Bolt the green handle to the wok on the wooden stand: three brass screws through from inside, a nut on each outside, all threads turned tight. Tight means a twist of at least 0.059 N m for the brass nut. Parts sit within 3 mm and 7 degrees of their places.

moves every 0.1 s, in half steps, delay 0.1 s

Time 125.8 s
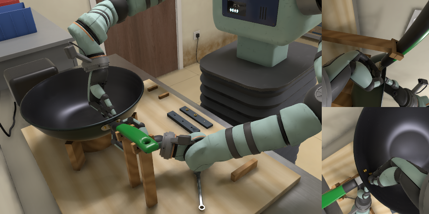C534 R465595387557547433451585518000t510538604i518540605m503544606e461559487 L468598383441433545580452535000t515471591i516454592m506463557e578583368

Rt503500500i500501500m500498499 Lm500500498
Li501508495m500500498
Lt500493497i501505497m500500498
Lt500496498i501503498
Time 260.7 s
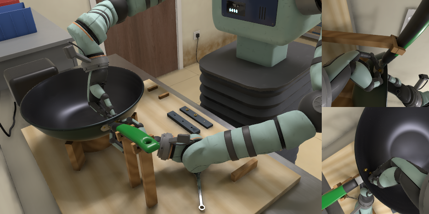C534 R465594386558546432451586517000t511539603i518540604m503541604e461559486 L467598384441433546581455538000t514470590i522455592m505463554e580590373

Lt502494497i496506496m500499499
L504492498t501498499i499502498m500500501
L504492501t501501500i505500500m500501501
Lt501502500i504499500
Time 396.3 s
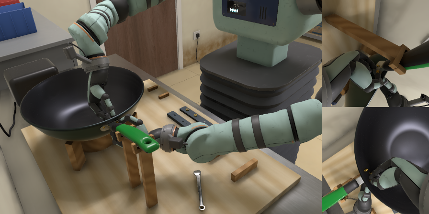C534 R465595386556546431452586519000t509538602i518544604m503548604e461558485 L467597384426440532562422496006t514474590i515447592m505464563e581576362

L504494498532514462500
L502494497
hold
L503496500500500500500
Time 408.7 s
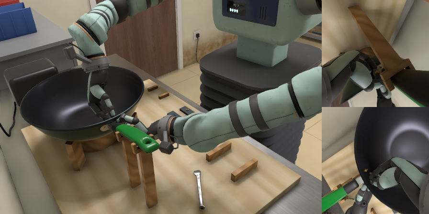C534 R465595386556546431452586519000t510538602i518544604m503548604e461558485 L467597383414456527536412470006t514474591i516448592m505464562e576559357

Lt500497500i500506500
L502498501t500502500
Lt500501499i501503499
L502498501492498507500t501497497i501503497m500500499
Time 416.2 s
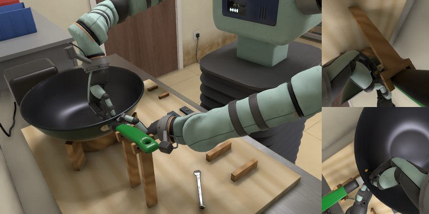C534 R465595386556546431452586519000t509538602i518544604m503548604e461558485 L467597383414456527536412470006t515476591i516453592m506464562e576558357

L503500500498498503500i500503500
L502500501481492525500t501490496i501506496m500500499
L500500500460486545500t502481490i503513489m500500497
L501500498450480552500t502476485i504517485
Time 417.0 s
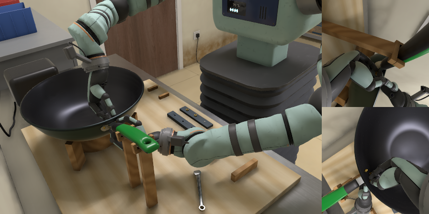C534 R465594386556546431452586518000t509537603i518544604m503548604e461558485 L466597383438434543578443525000t521473592i516457591m506463557e580587369

L506500499489494511500t496477482
hold
Lm500500498
hold
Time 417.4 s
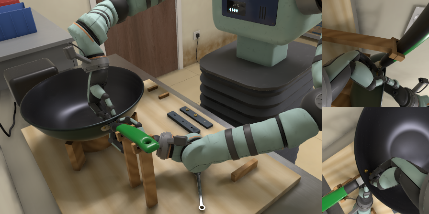C534 R465595386556546431452586518000t509537603i518544604m503548604e461558485 L467597383441433545580448530000t522473593i516457591m506463555e579588371

Lt497481488i503514490
Lt498493496i501505497m500500501
L507496500t500501500i500499500
Lt500502500
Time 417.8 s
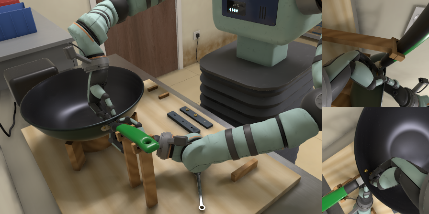C534 R465595386556546431452586518000t509537603i518544604m503548604e461558485 L467597383440433545580448530000t523472593i516457591m506463554e579588371

L504496501502502497500t500504501i500498500
L504496501523510480500t500504500i500498499
L504494501545518461500t499505500i499493500m500500501
L504494501552522452500t496502499i499492501m500500504
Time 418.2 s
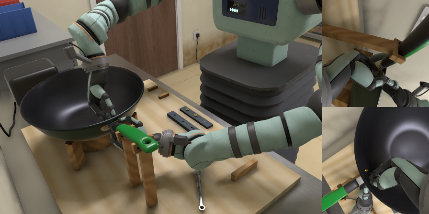C534 R465594386556546431452586518000t509537602i518544604m503548604e461558485 L467597384435435540575437519004t522475593i516454590m506463555e581586369

L504494501552522449500t495499499i499494501m500500505
L503494500550522448500t495498498m500500505
L503494500546518450500t496498498
L504494498528510466500m499500502
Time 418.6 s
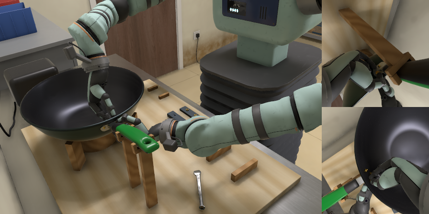C534 R465594386556546431452586519000t509538602i518544604m503548604e461558485 L467597383418450528545414478008t517475591i515447591m506464560e580568359

L501496498
Lt499499500
Lm500500501
L502496501496500505500t500498500i500503500
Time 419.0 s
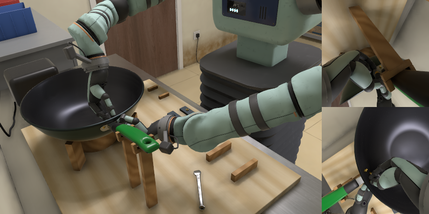C534 R465594386556546431452586519000t509538602i518544604m503548604e461558485 L467597383414456527536412470007t515474590i515447591m505464562e576558357

L500498503479494524500t500496500i500505500
L502500501463486542500
L503500500473488532500t500501500i501505500
Li501505500
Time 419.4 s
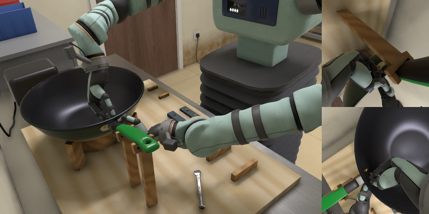C534 R465594386556546431452586519000t510538602i518544604m503548604e461558485 L467597383422445530553416487002t515472591i515451592m505464562e580569359

Li501505500
Lt499500500i500501500
Lt501491497i501506496m500500499
L503496500498498503500t500497500i500502500m500499500
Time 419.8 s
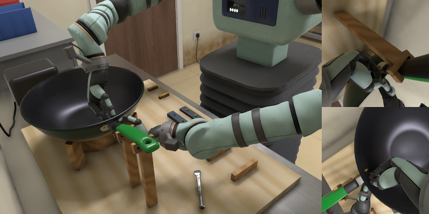C534 R465594386556546431452586519000t510538602i518544604m503548604e461558485 L467597383423444531556418489001t515473590i516456592m505464562e580572360

L500496500482492517500t500497499i500503499e505538516
L500498500466488532500t501496498i501504498m500500499
L500498500460484540500t500494498i501506497m500500497
L500498500458482541500t500493497i501506496
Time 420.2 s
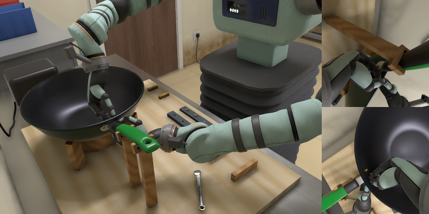C534 R465594386556546431452586519000t509538602i518544604m503548604e461558485 L467597383432437538571430511000t516472590i516456592m505463561e581582366

L500496500458480538500i501507496
L500496500459482534500t499492496m500500498
L502496501474488521500t499491496i502508496
Lt499490495i502509495
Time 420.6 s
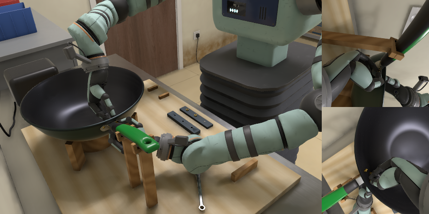C534 R465594386556546431452586519000t509538602i518544604m503548604e461558485 L467597383442434548582454535001t516472591i516456592m505463559e579589371

hold
L502494501500500503500t500489495i502510494m500500499
hold
L503494502500500500500t500488494i503511493m500500499
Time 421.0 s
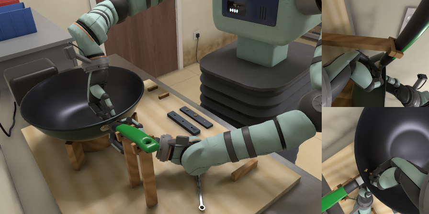C534 R465594386556546431452586519000t509538602i518544604m503548604e461558486 L467597383443433548582456536000t516472591i516456592m505463557e579590373

hold
Lt500487493i503513492m500500499
hold
Lt500490495i502510494
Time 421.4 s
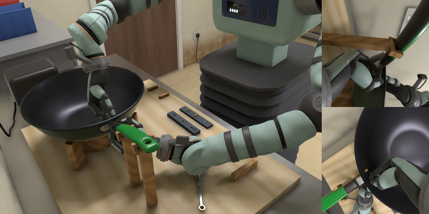C534 R465594386556546431452586519000t509537602i518544604m503548604e461558486 L467597383443433548582456536000t515472591i516455592m505463557e579590372

Lt500497499i501503499
Lt500501500i500499500m500500501
Lt500502500
L503492502506502495500t500503500i499498500
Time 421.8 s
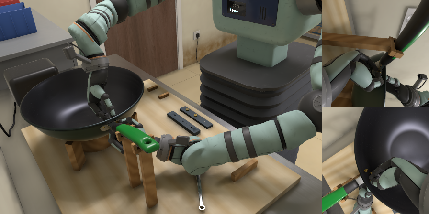C534 R465594386556546431452586519000t509537602i518544604m503548604e461558486 L467597383443433548582456536001t515472591i516455592m505463557e579590373

L503494502528512476500t500504500i499497500
L503494502550522458500t500504500i499495500
L506494502559526447500i499495500
L505494504559526442500i500497500
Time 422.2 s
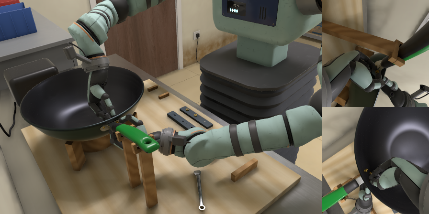C534 R465594386556546431452586519000t510538602i518544604m503548604e461558485 L467597383430438535568427506007t515476591i515450591m505463557e582581364

L503496502558524441500
L502496501550520445500t500498500
L501494498528512466500t500498500i499498501
L502494497i499497501m500500502
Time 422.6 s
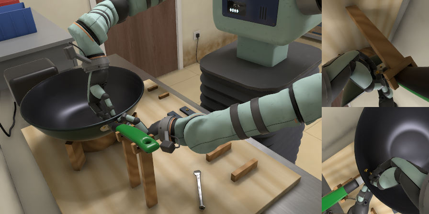C534 R465594386556546431452586519000t509538602i518544604m503548604e461558485 L467597383415454527538412471008t515476591i515449591m505463557e578562357

Li499498500
Lt500499500
L502498501494498505500t499497500i500504500m500500504
L499500502478492526500t500495500i501505500
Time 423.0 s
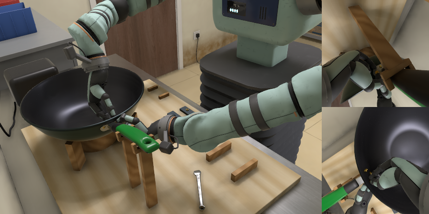C534 R465594386556546431452586519000t510538602i518544604m503548604e461558485 L467597383415456527536412470008t515475591i515447592m505463559e576558357

L499500502464486540500t499500500i501505500
L502500501475488529500t500500499i501505500
L502500501491496511500i500505500
Li500505500
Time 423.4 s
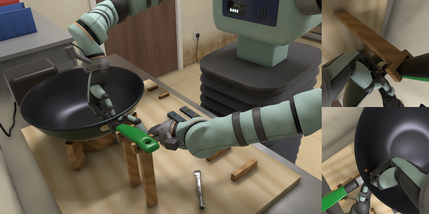C534 R465594386556546431452586519000t510538602i518544604m503548604e461558485 L467597383423444531555417489005t515476591i516454592m505463562e580572360

Lt500494497i500503498
Lt501486494i502508494m500500498
L503498500496498505500t502479488i504514488m500500497
L501498498480492520500t502478487i504516487
L500500500464486533500t502477487i504518487m500500497e506566535
